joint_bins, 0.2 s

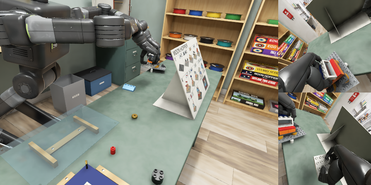R joints 103 3 -94 86 57 -78 81, 547 113 869, 0 0 -100, 99 13 0, 15, tips 17 25 107, 17 67 108, 6 44 65, -10 42 57, -22 41 53. L joints 116 65 -118 95 81 -40 23, 587 361 842, 3 -1 -100, -97 22 -4, 29, tips 18 -16 124, 15 -76 125, 7 -45 62, -10 -43 56, -22 -42 51. Torso joints 189. Base. Camera 492 -760 1173, 1 87 -49, 100 3 8

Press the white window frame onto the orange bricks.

127 128 128 128 127 128 128 1 128 128 128 128 128 128 128 128 128 128 128 128 128 128 128 128 128 128 128 128 128 128 39 128 128 128 128 128 128 128 128 128 128 128 128 128 128 128 128 128 128 128
